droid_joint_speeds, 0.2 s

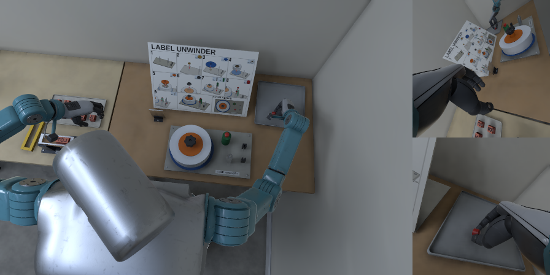R joints 21 26 15 80 33 -66 4, 531 -448 28, 9 25 -96, 95 -32 0, 5, tips 15 31 124, 16 59 126, 7 44 66. L joints 33 83 -30 136 82 -56 2, 356 257 203, 0 1 -100, -67 75 0, 43, tips 15 -18 124, 21 -76 126, 4 -75 126. Torso joints 372. Base. Camera 34 -185 1077, 32 3 -95, 10 -100 0

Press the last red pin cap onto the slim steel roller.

[0.04, -0.01, -0.37, 0.24, -0.73, -0.15, 0.25, 1.00, 0.000, 0.000, 0.000, 0.000, 0.000, 0.000, 0.000, 0.000, -0.012, 0.00, 0.01, 0.00, 0.00, 0.00, 0.01, 0.00, 0.56, 0.000, 0.000, 0.000, 0.000, 0.000, 0.000, 0.000, 0.000, 0.000, 0.000, 0.000, 0.000, 0.00]
